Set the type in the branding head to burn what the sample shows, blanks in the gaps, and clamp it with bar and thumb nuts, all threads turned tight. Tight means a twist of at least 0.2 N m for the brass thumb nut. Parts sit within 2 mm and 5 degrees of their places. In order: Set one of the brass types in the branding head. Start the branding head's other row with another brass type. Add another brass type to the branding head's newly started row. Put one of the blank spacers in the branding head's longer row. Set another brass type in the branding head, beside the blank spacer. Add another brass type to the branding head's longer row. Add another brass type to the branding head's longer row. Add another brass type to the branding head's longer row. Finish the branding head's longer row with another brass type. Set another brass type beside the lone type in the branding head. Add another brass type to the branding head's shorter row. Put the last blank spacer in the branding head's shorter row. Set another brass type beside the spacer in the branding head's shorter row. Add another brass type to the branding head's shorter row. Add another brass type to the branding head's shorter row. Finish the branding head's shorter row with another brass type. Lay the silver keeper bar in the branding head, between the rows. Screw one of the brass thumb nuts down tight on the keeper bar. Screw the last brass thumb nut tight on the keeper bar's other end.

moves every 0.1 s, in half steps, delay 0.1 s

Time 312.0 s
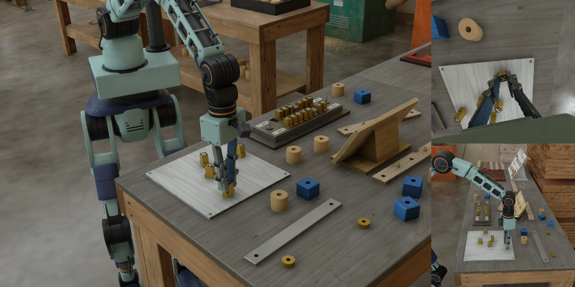C528 R494665511500600500434500424019e456554578

R503442503500498500500
R510430520500492500500
R519432547500482500500
R533454580500464500500
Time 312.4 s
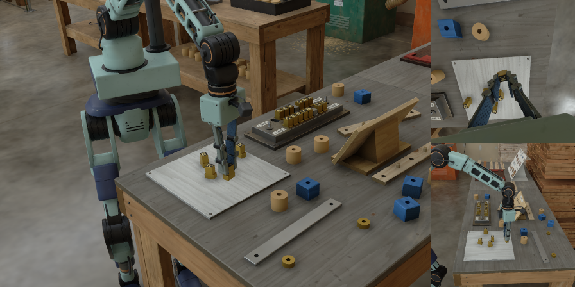C528 R496653514500600500438500422019e454548581

R544478606502450499500
R549494615502444501500e509456554
R551496617502442501500
R549498617500442500500
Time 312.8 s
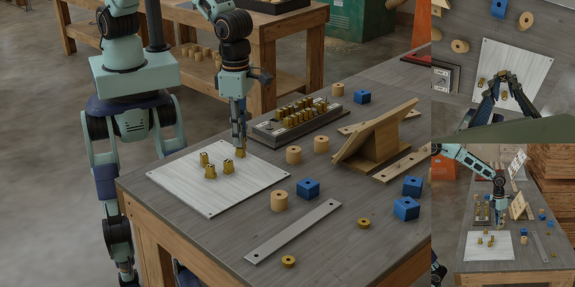C528 R505648537500600500471500404019e454536593

R550498619502442499500
R550496619502442499500
R552498619502442501500
R550498619501442502500
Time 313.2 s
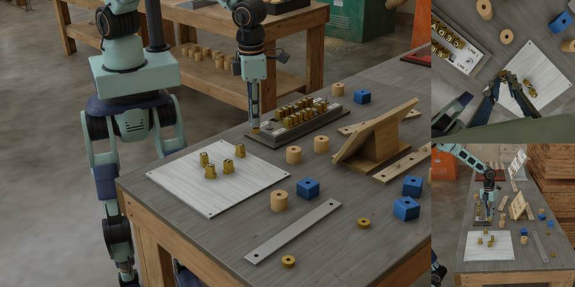C528 R516648563500600500515500401019e455530602

R550498619500442500500
R549498617502446499500
R545504610502452499500
R536516585502468499500
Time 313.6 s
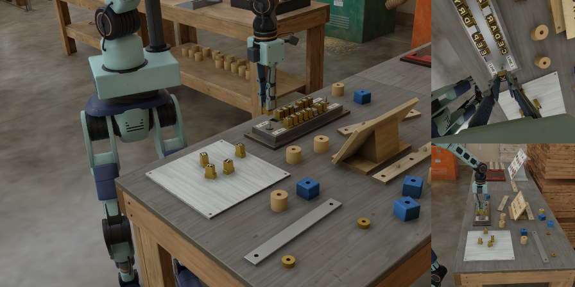C528 R527648588500600500554500416019e459527610

R522530556502486499500
R510536528
R502534508
R500528500
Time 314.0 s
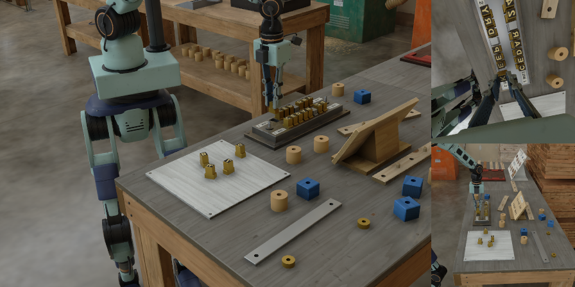C528 R531654599500600500563500422019e464529613

R499524498
R500514500
hold
R500500500
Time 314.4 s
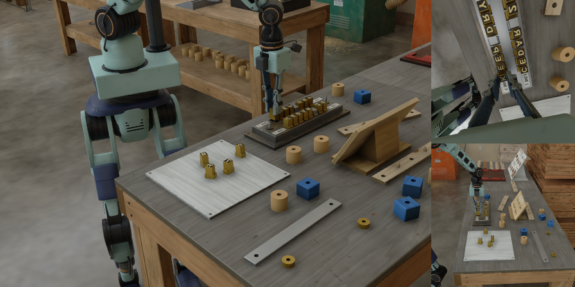C528 R531659599500600500563500422019e466532611

hold
hold
R500502500
R502506501
R504508501
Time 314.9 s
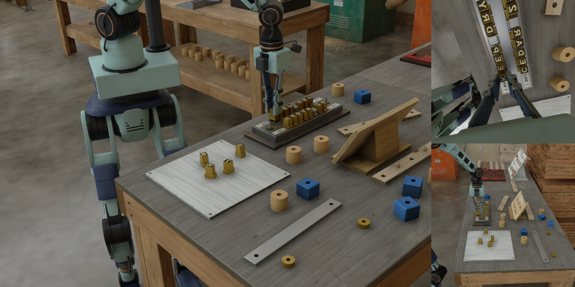C528 R531659599500600500563500422019e466532611

R502508499
R500508500
R500510500
R500512500
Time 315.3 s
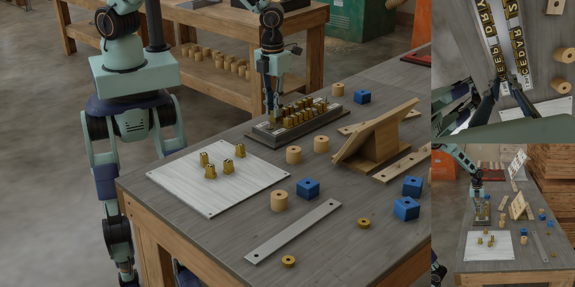C528 R531661599500600500563500422019e468533611

R500508500
R500506500
hold
hold
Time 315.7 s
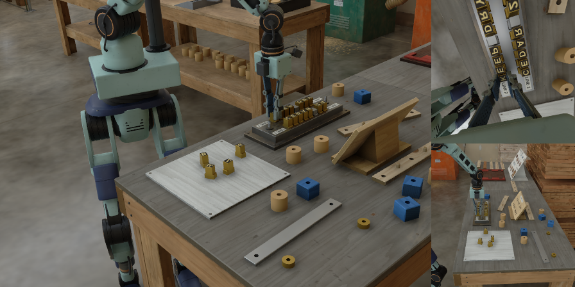C528 R531663599500600500563500422019e468534611

R500502500500498500510
R500500500500498500508
R500500500500500500500
hold
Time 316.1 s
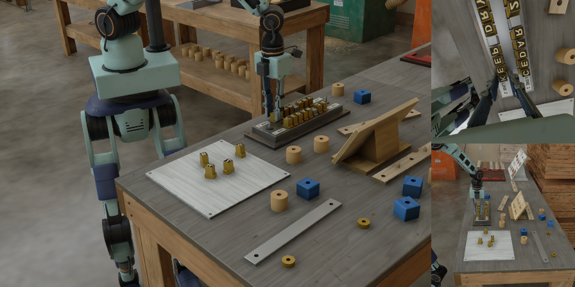C528 R531663599500600500563500423027e468534611

hold
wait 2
R500492500
R500484500
R500472500
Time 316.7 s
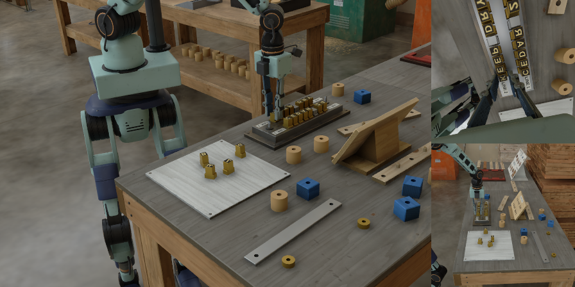C528 R531662599500600500563500422027e468533611

R500462500
R500458500
R500464500
R500478500
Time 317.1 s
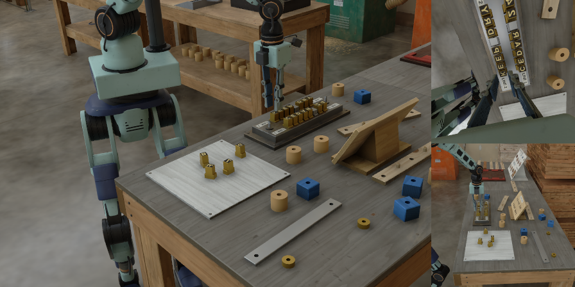C528 R531654599500600500563500422027e465530612

hold
hold
B501500501
B505504508
B513511520
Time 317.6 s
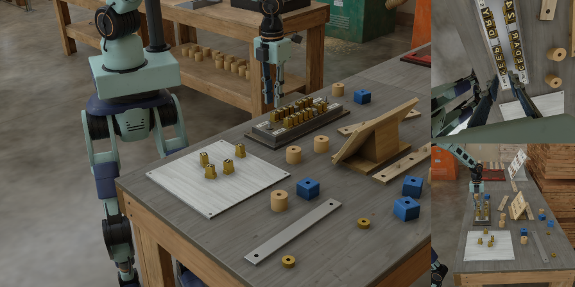C528 R531652599500600500563500422027e464529613

B522519535
R504502501 B529526547
B534531555
B538535561
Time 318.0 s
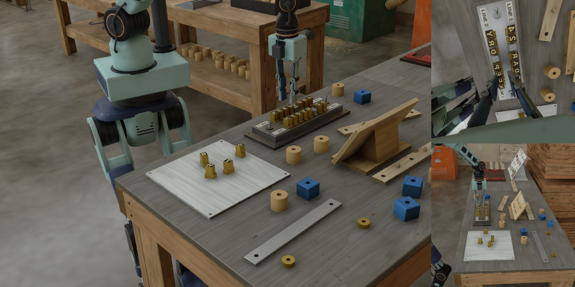C528 R545652605500600500570500429027e477529612

B538535562
B536532559
B531528551
B526523541
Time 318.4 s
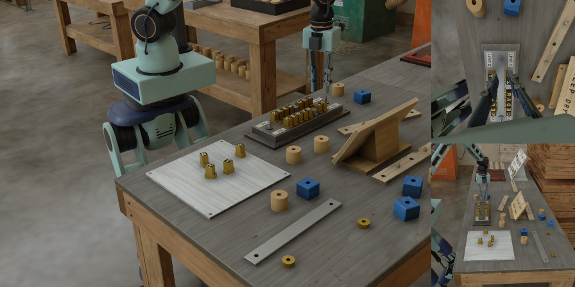C528 R572652619500600500582500443027e503529614

B518516529
B508507514
hold
hold
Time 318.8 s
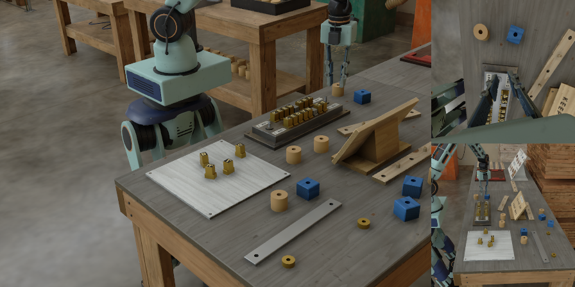C528 R584652629499600500587500451027e516529617

hold
hold
hold
R489500476500500500518
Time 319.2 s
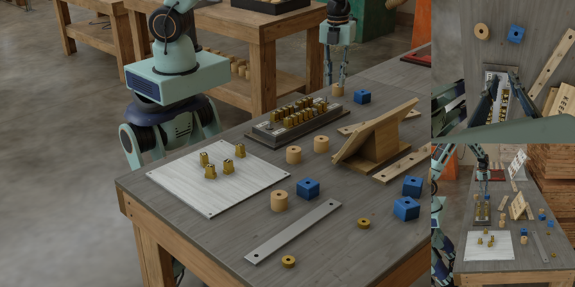C528 R583652629500600500587500450027e515529617

R479500446
R466500414500502500500
R457502396500504500500
R454502386499506498500
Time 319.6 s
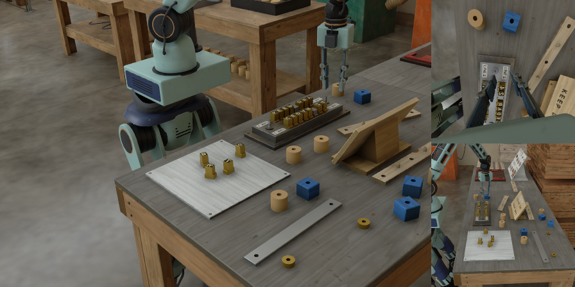C528 R579652618500600500587500450045e511527613

R452500380498506499500
R450500381498506501500
R450502381498508501500
R452502380498508501500
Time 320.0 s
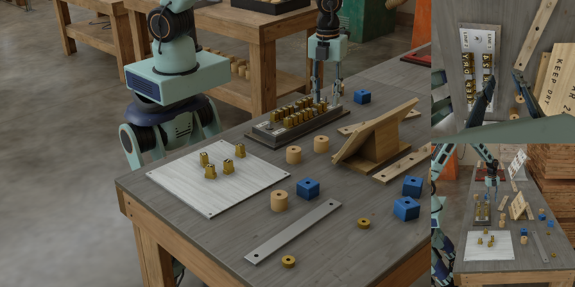C528 R568653593501600499584499446045e503525603

R453502382498508501500
R451502383498508499500
R451500383498506499500
R450500381496506501500
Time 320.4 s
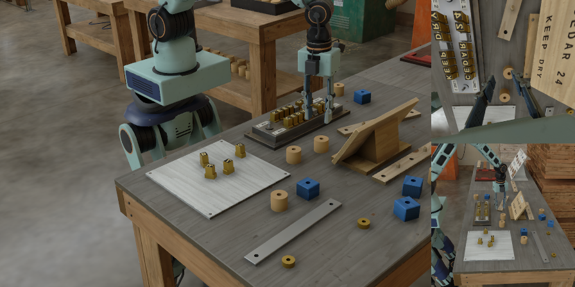C528 R558653567501600499581498441045e497525594

R453502382496508501500
R453502382498508501500
R450502381498508499500
R450502381498508499500
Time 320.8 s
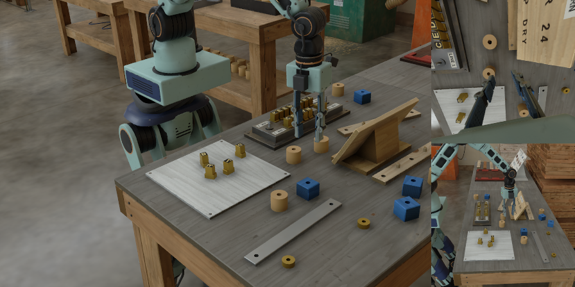C528 R547653541501600498578498437045e492529584

R450502381496508499500
R450502381496506499500
R451502383498506501500
R452502380498508501500
